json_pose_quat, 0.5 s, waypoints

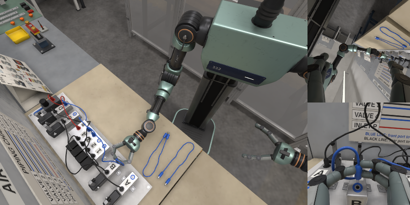R 601 -365 926, 94 -34 -8, -33 -94 12, 6, tips 0 -13 129, 12 10 130, -12 11 131. L 301 188 1057, -23 -91 -35, 93 -10 -36, 126, tips 0 75 145, 12 -74 147, -12 -74 147. Base. Camera 693 -143 1780, -48 -18 -86, -39 92 2
{"right": {"position": [0.601, -0.365, 0.926], "rotation": [0.157, 0.730, -0.081, 0.660], "gripper": 0.006, "thumb": [0.000, -0.013, 0.129], "index": [0.012, 0.010, 0.130], "middle": [-0.012, 0.011, 0.131]}, "left": {"position": [0.301, 0.188, 1.057], "rotation": [0.255, 0.536, 0.621, -0.512], "gripper": 0.126, "thumb": [0.000, 0.075, 0.145], "index": [0.012, -0.074, 0.147], "middle": [-0.012, -0.074, 0.147]}, "base": [0.000, 0.000, 0.000]}

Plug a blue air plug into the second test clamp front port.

{"right": {"position": [0.599, -0.367, 0.918], "rotation": [0.157, 0.709, -0.087, 0.682], "gripper": 0.000, "thumb": [0.000, -0.001, 0.121], "index": [0.012, 0.000, 0.125], "middle": [-0.012, -0.002, 0.124]}}
